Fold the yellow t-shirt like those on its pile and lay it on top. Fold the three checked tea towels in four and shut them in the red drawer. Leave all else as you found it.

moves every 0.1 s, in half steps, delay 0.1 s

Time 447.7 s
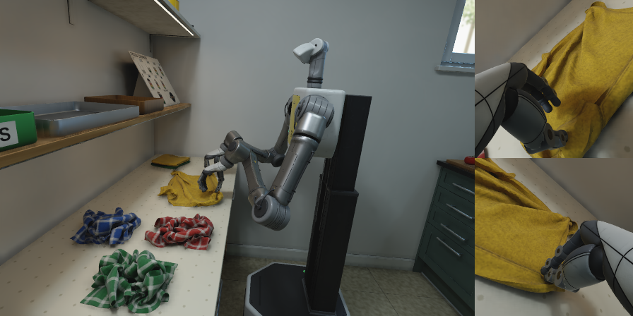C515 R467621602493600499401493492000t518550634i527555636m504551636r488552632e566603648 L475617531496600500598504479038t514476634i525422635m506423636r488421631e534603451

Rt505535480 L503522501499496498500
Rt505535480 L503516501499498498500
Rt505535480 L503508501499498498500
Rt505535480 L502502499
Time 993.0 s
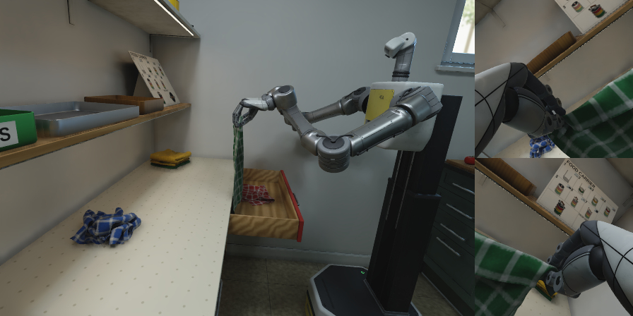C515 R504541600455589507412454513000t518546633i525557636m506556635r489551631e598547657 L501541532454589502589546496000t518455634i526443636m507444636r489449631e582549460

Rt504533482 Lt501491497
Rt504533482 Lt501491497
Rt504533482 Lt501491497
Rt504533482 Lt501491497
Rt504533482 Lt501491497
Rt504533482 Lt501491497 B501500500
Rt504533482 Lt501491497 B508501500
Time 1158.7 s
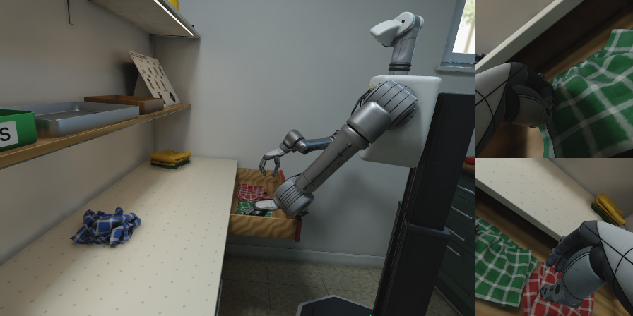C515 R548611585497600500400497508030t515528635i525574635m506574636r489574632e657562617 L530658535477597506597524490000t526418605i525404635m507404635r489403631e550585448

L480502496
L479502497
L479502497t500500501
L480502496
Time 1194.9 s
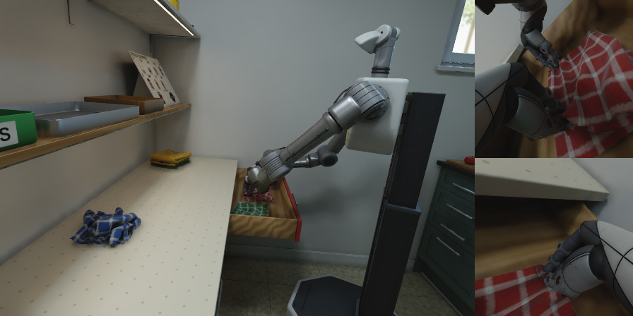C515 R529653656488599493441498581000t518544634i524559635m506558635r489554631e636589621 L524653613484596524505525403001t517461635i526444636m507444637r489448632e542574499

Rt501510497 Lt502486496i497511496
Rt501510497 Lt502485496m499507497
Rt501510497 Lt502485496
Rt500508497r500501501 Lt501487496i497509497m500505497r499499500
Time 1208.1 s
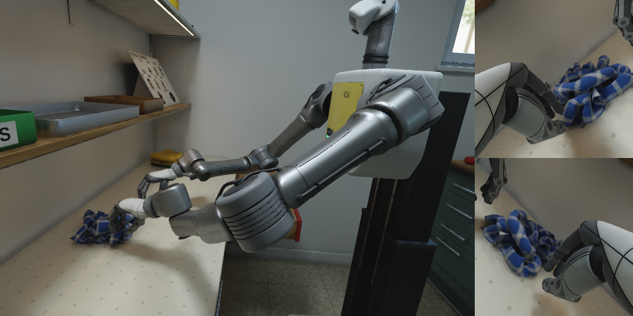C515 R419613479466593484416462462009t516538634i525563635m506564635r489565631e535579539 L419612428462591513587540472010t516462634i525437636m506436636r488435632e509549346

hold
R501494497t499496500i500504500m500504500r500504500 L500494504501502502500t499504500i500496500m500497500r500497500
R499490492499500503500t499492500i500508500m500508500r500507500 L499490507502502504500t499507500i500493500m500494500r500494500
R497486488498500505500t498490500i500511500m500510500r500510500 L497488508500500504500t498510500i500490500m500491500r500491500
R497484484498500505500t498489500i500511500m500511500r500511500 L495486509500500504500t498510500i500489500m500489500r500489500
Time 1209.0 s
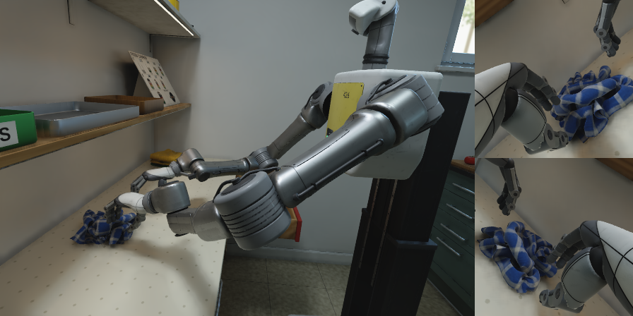C515 R417608475461590482418457463048t513519634i525583635m506583635r489584632e535581536 L416609432457589515584545470047t513481634i525417636m507417636r488417632e508549348

R494490483497500508500t498489500i500511500m500511500r500511500 L494490511503502507500t498511500i500489500m500489500r500489500
R495492485496500506500t498489500i500510500m500510500r500510500 L494492511502502505500t498511500i500489500m500489500r500489500
R494494487498502505500t498489499i500510500m500510500r500510500 L494492511501502506500t498511499i500489500m500489500r500490500
R494494487499502507500 L492492510501502506500i500492500r500492499
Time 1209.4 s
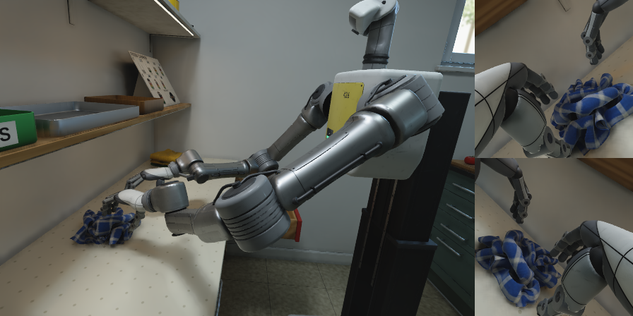C515 R415607471457588480420452464076t511505634i525597636m506597635r489598632e535582532 L414607435454587517582550470075t511494635i525403636m507403636r488402632e509552350

R494494487497500508500 L493494510503502507500
R494496487496500506500t500499500 L493496510503502507500
R495498489497500508500 L494496507502502505500t500501500
R496498491497500508500 L494496507502502505500
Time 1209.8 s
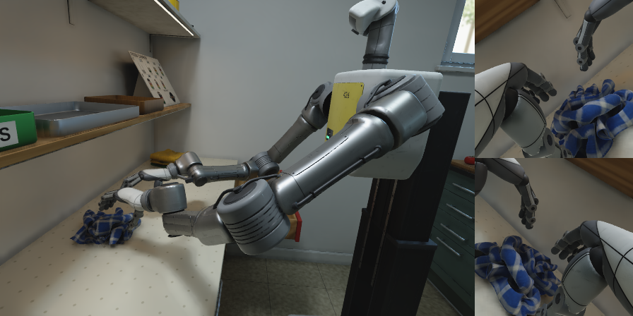C515 R413606468452585478422448465086t510500633i525602636m506602635r489603632e535584528 L412606437450584519579554470086t510500634i525397636m507398636r488396631e510555352

R494498492497500508500 L494496505503502507500
R493496494 L494498505503502507500
R495498494498502505500 L494500505502502505500
R495498494496502506500 L494500505502502504500
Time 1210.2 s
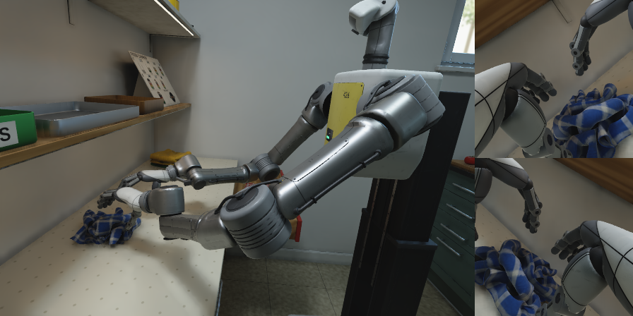C515 R411606467448582477425443466086t510500634i525602636m506602635r489603632e535585524 L410606438446582521576558470087t510501634i525397636m507398636r488396631e511558354

R494502496 L495500504
R494502496 L495502504
R494508496 L494506505
R494512496 L493510503
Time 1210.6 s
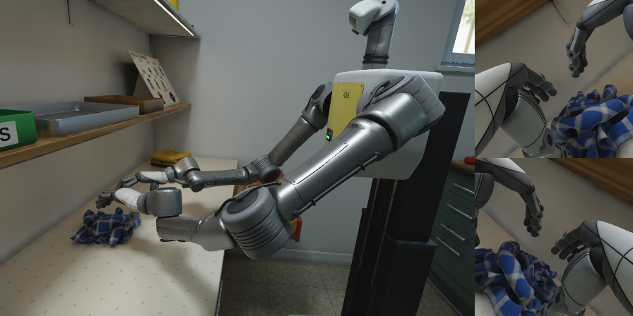C515 R410607466446581476426441467086t510500634i525602636m506602635r489603632e535586521 L408607439446581522575559469087t510501634i525397636m507398636r488396631e511560357

R493514499 L495512502e501510522
R495514498 L495514502e501510522
R495516498 L494516501e502512523
R495514498 L496514502
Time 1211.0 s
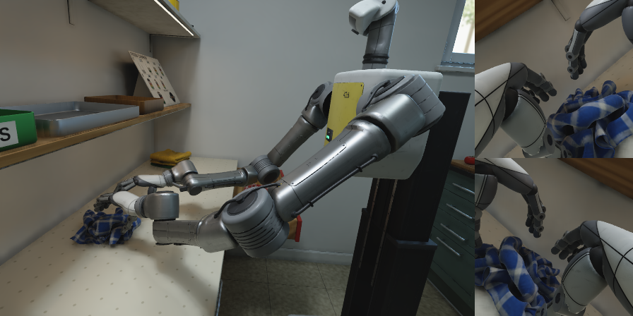C515 R408610465447581476426441467086t510500634i525602636m506602635r489603632e534585519 L406610440446581522575559469087t510501634i525397636m507398636r488396631e512562360

R497510499 L498508501
R500506500 L500506500
hold
hold
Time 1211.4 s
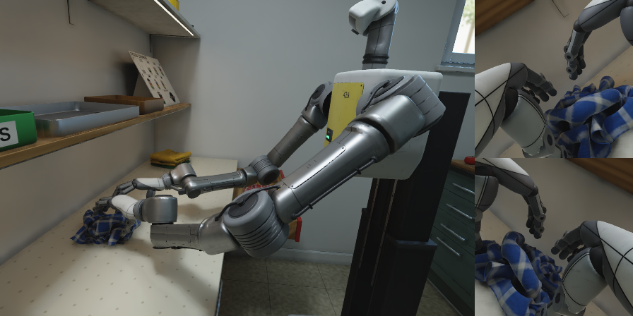C515 R407613465447581476426441467086t510500634i525602636m506602635r489603632e534585517 L405613440446581522575559469087t510501634i525397636m507398636r488396631e512564363

hold
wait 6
L504494498
hold
hold
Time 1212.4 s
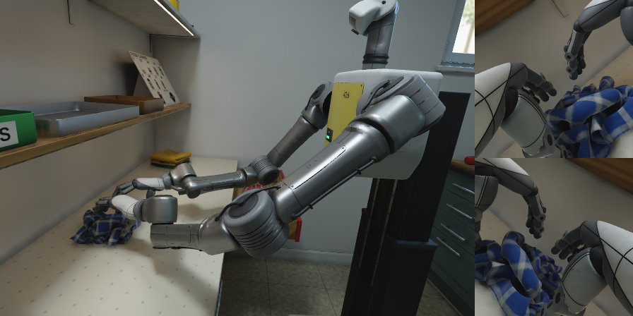C515 R407613465446581476426441467086t510500634i525602636m506602635r489603632e534585517 L405613440446581522575559469087t510501634i525397636m507398636r488396631e512564363

hold
R501502502 L502500499
R500506500 L502504499
R500508500501500502500 L500510500
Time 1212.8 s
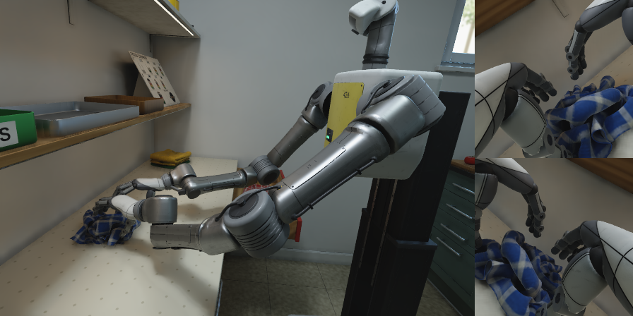C515 R407613465446581476426441467086t510500634i525602636m506602635r489603632e534585517 L405613439446581522575559469087t510501634i525397636m507398636r488396631e512564363

R500510500 L501512502
R498514501 L500512500
R497512499 L500510500
R500508500 L503508501
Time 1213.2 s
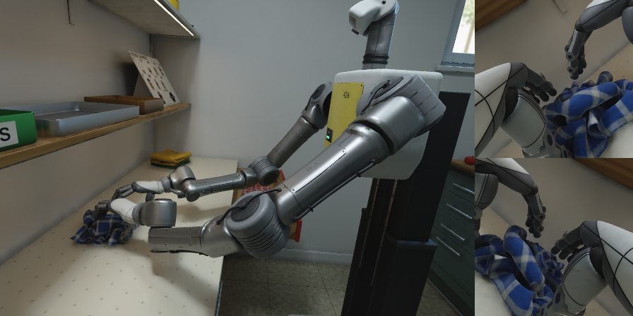C515 R406616465446581476426441467086t510500634i525602636m506602635r489603632e533586515 L404616440446581522575559469087t510501634i525397636m507398636r488396631e514566366

R502504499 L502504499
hold
L504498500
hold
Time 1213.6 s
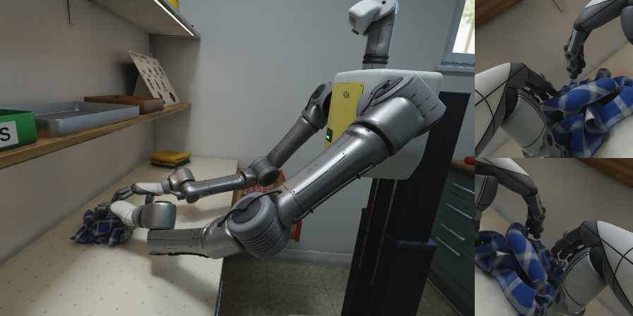C515 R406618465446581476426441467086t510500634i525602636m506602635r489603632e533586514 L404618440446581522575559469087t510501634i525397636m507398636r488396631e514567367

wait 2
R500500500
R500502500 L503498501
R503502501
R503502501
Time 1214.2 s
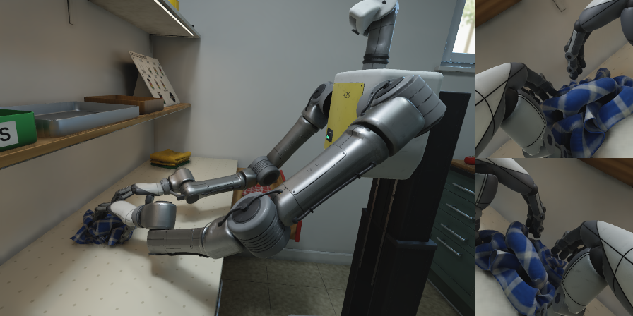C515 R405618465446581476426441467086t510500634i525602636m506602635r489603632e533585514 L404618440446581522575558469087t510500634i525397636m507398636r488396631e514567368

R500504500t500499500
R500506500
Lt500501500
R503504501t500498500 L504498500
R508502503 L510500498
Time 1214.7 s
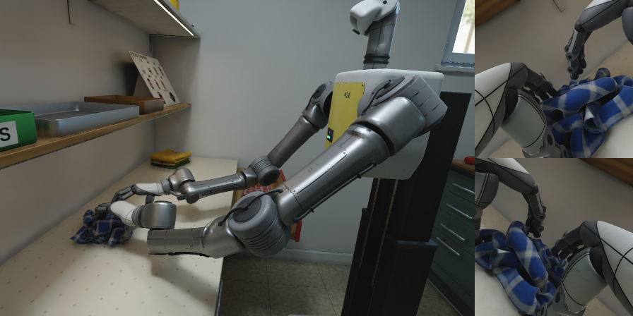C515 R406618465446581477426441467085t510501634i525602636m506602635r489603632e533585514 L404618440446581522575558469086t510500634i525397636m507398636r488396631e514567368

R513502505t499497500 L517500494
R522502510t499495500 L526498490
R532502512 L534496489t499506500
R536502512t499492499 L538498487
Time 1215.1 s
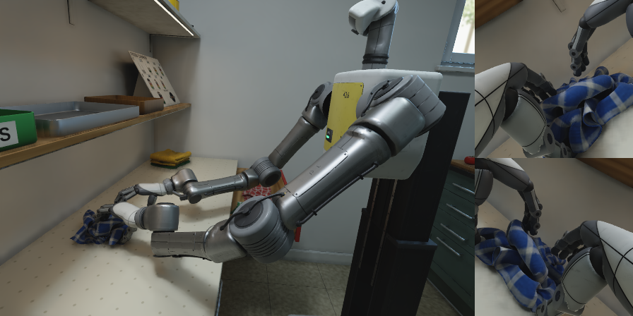C515 R409619467446581477426441467082t511504635i525602636m506602635r489603632e535587516 L407619438446581522575558469083t511497634i525397636m507398636r488396631e516568365

R534502513t499491498 L535500486t499507499
R533504516t499491498 L535502486t499505499i500499500r501501500
R533504516t499491498 L535502486t499499500i500502500m500501500r501505500
R533504514 L534502487t499494500i499505501m500503500r500506500
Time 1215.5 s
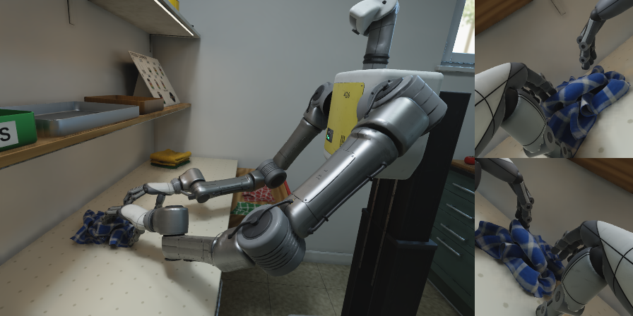C515 R415618469446581477426441467083t511502634i525602636m506602635r489603632e542590520 L414618435446581522575559469083t511497635i525397636m507398636r489397631e519569357

R533506514t499490498 L534502487t499494500
R533508516 L535500486t499497500i500503500r500503500
R535506515t498489498 L534500487t499501500m500502500r500503500
R535506515t498487498 L534502489t499509499i501496499m500497500r500495500
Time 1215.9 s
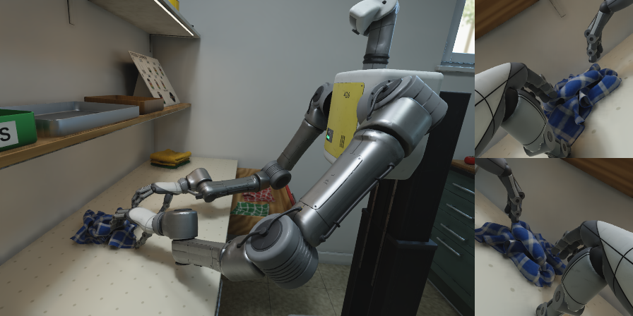C515 R422619472446581477426441467083t511503634i525602636m506602635r489603632e548592524 L421619432446581522575559469074t512491635i525402636m507401636r489403631e523570351

R535506515t498487498 L532502488t498510498i500495499r500493500
R533506516t498487498 L532506488t498511498
R533506516t498486498 L534506487t498512498
R533506516 L534506487t498515498
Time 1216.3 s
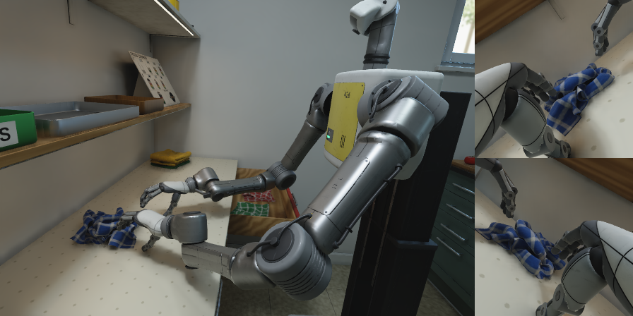C515 R428618475446581476427441467084t511502634i525602636m506602635r489603632e554594528 L428619430445581522575559469078t512492634i525398635m507398636r489397631e528572346

R535506515t498487497 L535504486t498516498
R535506515t498487497 L535504486t497517498
R533506516t498486496 L535506486t497517497
R533506516 L534506487t497518497
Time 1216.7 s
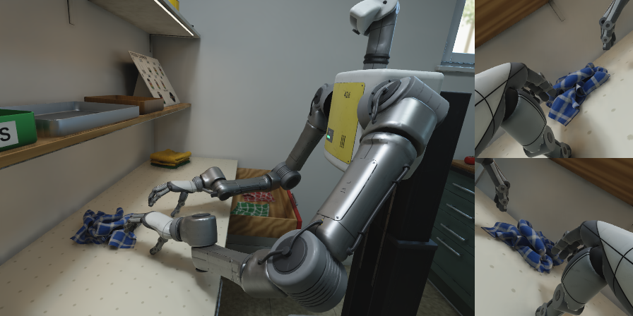C515 R435618478446581476426441467085t510501634i525602636m506602635r489603632e560595531 L435619427445581522575559469080t511494634i525398635m507398636r489397631e532572341

R533506516t498487497 L533506485
R528506514t499489497 L527506488t497518497
R519506509t499490497 L523506492t497519496
R511506506t499491497
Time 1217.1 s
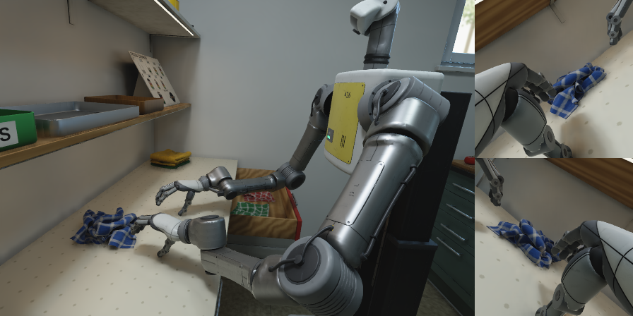C515 R441618480446581476426441467087t510499633i525602636m506602635r489603632e566595534 L440619424445581522575559469083t511497634i525398635m507398636r489397631e536573337

hold
Rt499490498 Lt497519496
Rt498489498 Lt497519495
R504502500t499496500i500499500m500498500r500499500 L505506498t499509498i500503500m500501500r500503500
R504496500t500504501i500495500m500494500r500496500 L505500498t500500499i500506500m500505500r500506500
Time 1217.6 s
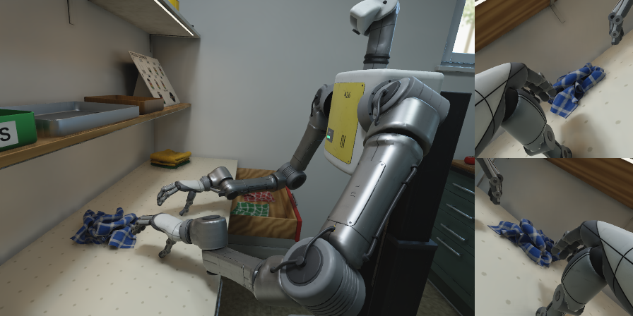C515 R442618481446581476426441467087t510499632i525602636m506602635r489603632e567596535 L441619424445581522575559469084t511498634i525398635m507398636r489397631e537573336

R504488500t501508501i500492500m500491500r500492500 L504492500t501495500i500509500m500508500r500509500
R502476499t502511501i500490500m500490500r500490500 L503478501t501491501i500510501m500510500r500510500
R500470500t502512501i500490500m500490500r500489500 L503470503t502488501i500511500m500511500r500511500
R500476500501500497500t502512500i500490500m500489500r500489500 L502476504499500498500t502489501i500511500m500511500r500511500
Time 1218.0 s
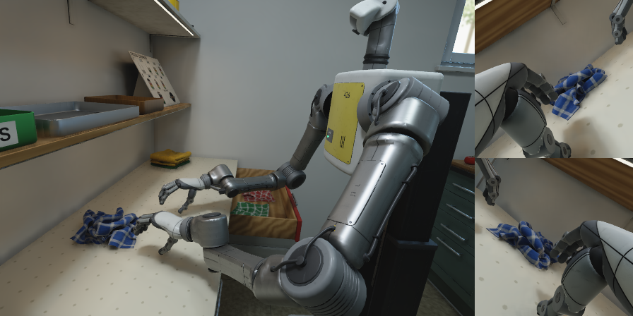C515 R442615480446581476426441467067t512509634i525592636m506592635r489593632e567595536 L442616424446581522575559469068t512492634i525409636m507407636r489408631e537572335

R500486500502500495500t502510500i500489500m500489500r500489500 L500484504498500496500t502491500i500511500m500511500r500511500
R497492499503500492500t501509500i500489500m500489500r500490500 L495492504497498493500t501491500i500510500m500511500r500511500
R492496497504500489500t501509500i500489500m500489500r500490500 L494496505495498489500t501491500i500510500m500511500r500511500
R487496495506500489500t501509500i500489500m500489500r500489500 L492496506494500487500t502490500i500511500m500511500r500511500
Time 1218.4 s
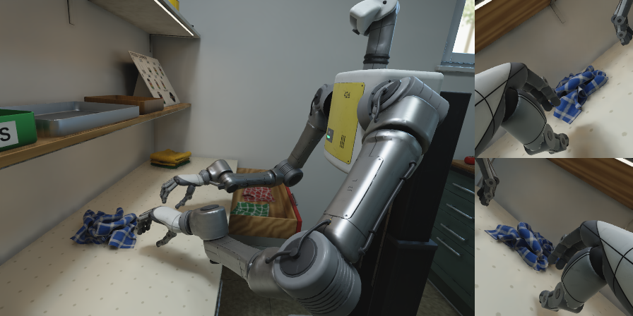C515 R441613481449583478424444466043t514520634i525580636m506579635r489581632e564593538 L441614425448583521577556469044t513481634i525421636m507420636r489420631e534568334

R484496494506500489500t501509500i500489500m500489500r500489500 L490498507494500487500t502490500i500511500m500511500r500511500e463468506
R481496493506500489500t501509500i500492500m500493500r500489500 L487498506495498489500t502489500i500506500m500506500r500509500e462468508
R479498492505500487500t502510500i500494500m500495500r500494500 L485496507495498489500t502490500i500506500m500506500r500504500e463470510
R475498494505500487500t500500499i500498500m500499500r500496500 L484496507496498486500t500499499i500503499m500502499r500503500
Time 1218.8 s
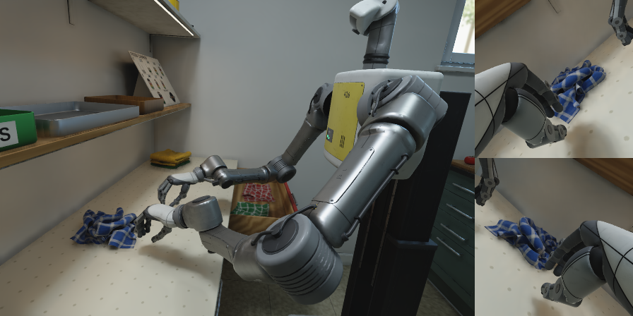C515 R437613479458589482419454464017t516532634i525566636m506566635r489566632e556590540 L438614426456588517582547467017t516467634i525434636m507433636r489435631e526562335

R474496492506500489500t500504499i500494499m500497500 L481496506494498487500t500495498i500507498m500505498
R474496490506500489500t500501500i500498499m500498500 L481496506494500487500t500498500i500501500m500502500
R472494491505500487500t500502501i500499500 L482496508494500487500t500499500m500500501
R470494492505500487500t500502501 L480498509494498487500t500496499i499501500m500501500
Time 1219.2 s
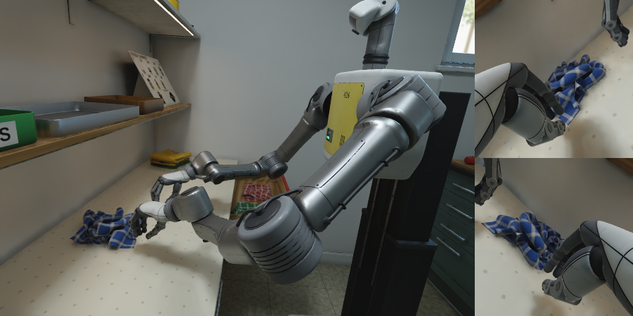C515 R431613477466593485415463463010t516536634i525562635m506563635r489563632e546586539 L434614427465593514587537467008t516463634i525438635m507437635r489437631e519556338

R471496489506500489500t500501500i500499500m500499500 L479496507494498487500t500501501i500499500m500501500
R471498489506500489500t500507498i499496499m500498499 L479496507495500489500t500501501i500501500
R473496488506500489500t500501500i500501500m501500500 L479496507497498488500t500498500i500502500m500501500
R475496489506500489500i500502500m500501500 L482498508496498486500t500499500i500499500m500499500
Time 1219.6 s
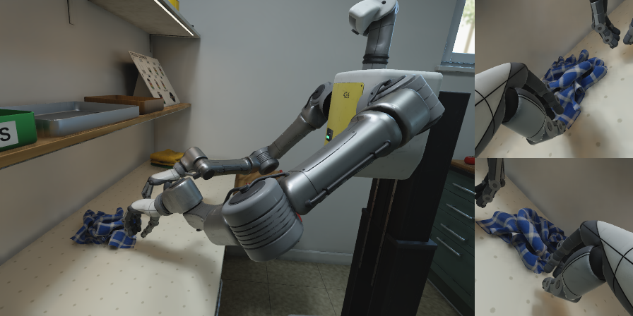C515 R425613475475596489412473461005t517540633i524560635m506561635r489563632e536581537 L429614429474596510590528466009t516463634i525438635m507438635r489437631e512550342

R475498489506500489500 L482498508494500487500m500499500
R476500491506500489500 L482500508495500489500
R478504490506500489500 L482504508495500489500
R477510488506500489500 L482510508495500489500e471474537
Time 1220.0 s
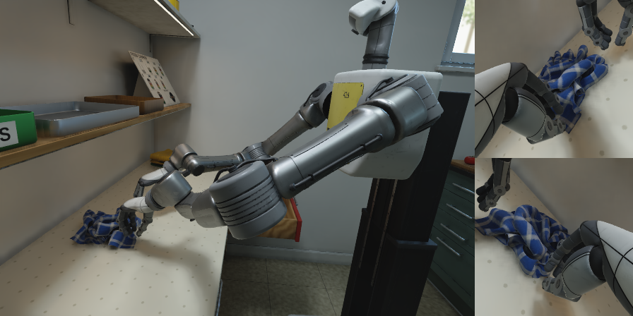C515 R419614474484598493410483460008t517538634i524563635m506563635r489563632e527575533 L425615431483598507592518466008t517462634i525437635m507437635r489437631e506544347

R477516488506500489500 L483514510495500489500e473476541
R480516489504500489500 L482516508495500489500e476486544
R484514490503500492500 L486514508496500491500
R488510492504500494500 L490510507497500493500
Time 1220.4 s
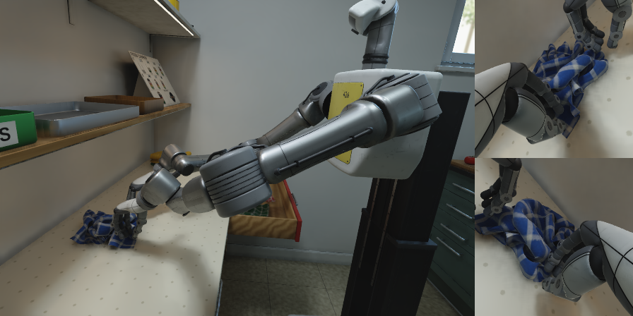C515 R415618471493600497409492460008t516538634i525563635m506563635r489563632e519571527 L421619432492600503593509465008t517462634i525437635m507437635r489437631e501540354

R493506494503500497500 L495506504
L498500501499498498500
R502498499500500500500
hold
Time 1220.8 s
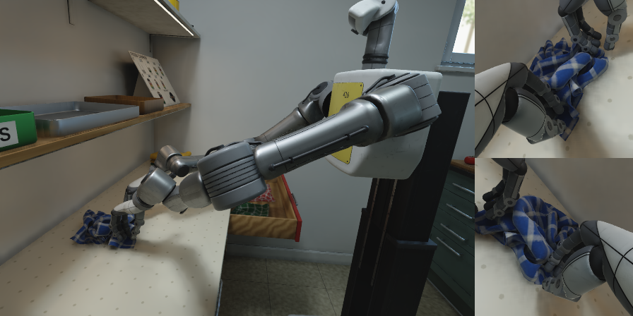C515 R413619470495600498409495459008t516538634i525563635m506563635r489563632e516569524 L420620433495600502594505466009t517462634i525437635m507437635r489437631e499539358

hold
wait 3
L502500499
L502502499
hold
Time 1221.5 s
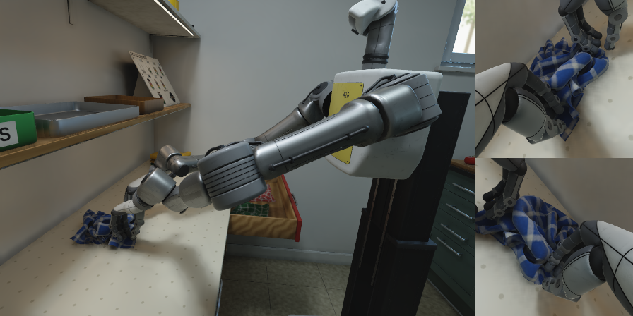C515 R413619470495600498409495459008t516538634i525563635m506563635r489563632e516569524 L420620433495600502594505466009t517462634i525437635m507437635r489437631e499539358

hold
hold
R501502502501500497500 L502500499
R501506502502500495500 L500504500499502498500
R500510500502500495500 L498508501498502496500
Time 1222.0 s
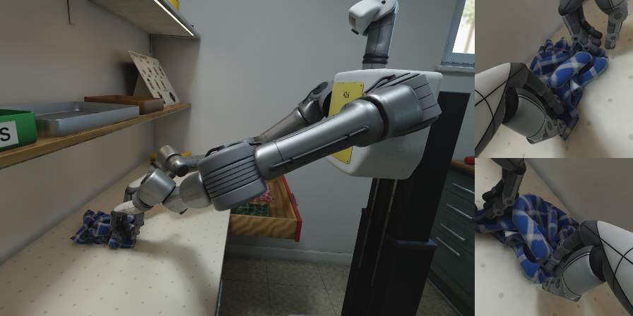C515 R413620471497600499409496459008t516538634i524563635m506563635r489563632e516568524 L420621433495600502594505466009t517462634i525437635m507437635r489437631e499539359

R501512502503500492500 L496510502498500496500
R500512504505502491500 L498510501498500496500
R499510503504502494500 L498508501498500496500
R500510500502500495500 L498506501498500496500
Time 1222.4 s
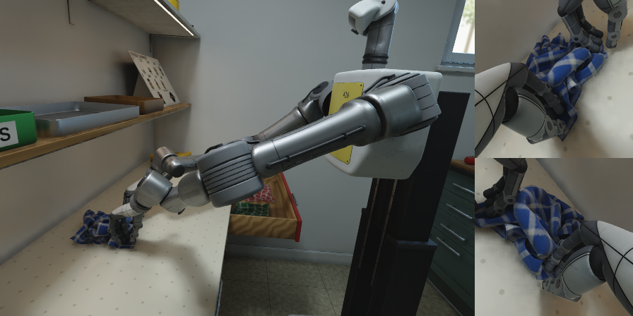C515 R413623471502600501408503460008t516538634i524563635m506563635r489563632e514567521 L419623433498600501594502465009t517462634i525437635m507437635r489437631e499539361

R502506499502500495500 L500504500
R502502499
hold
hold
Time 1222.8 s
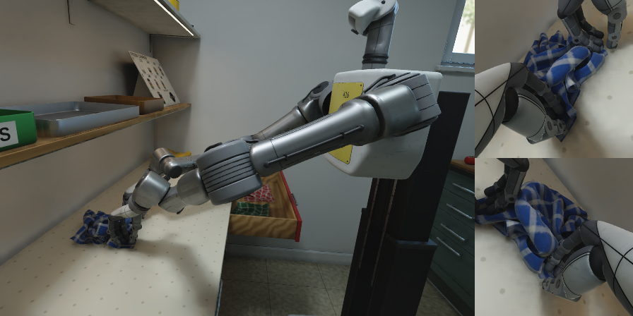C515 R413625471505600502408506460008t516538634i524563635m506562635r489563632e512565519 L418624433500600500594500465009t517462634i525437635m507437635r489437631e498539363

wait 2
R503500501 L503500501
R503502501 L503502501
R503504501 L502502499
R503504501 L504502498
